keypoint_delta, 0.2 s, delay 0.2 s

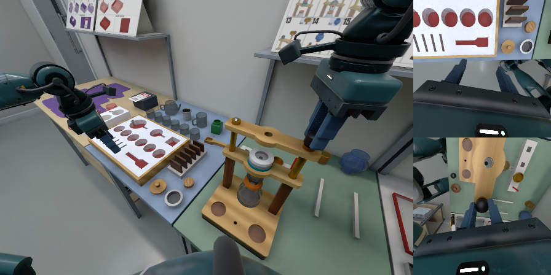R 199 177 219, 1 100 0, 21 0 98, 26. L -294 313 361, 16 98 13, 65 -1 -76, 68. Base. Head 6 39. Camera 1276, 0 63 78, 100 0 0

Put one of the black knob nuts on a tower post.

R501500502496500508505500486 L500500500 B500500500
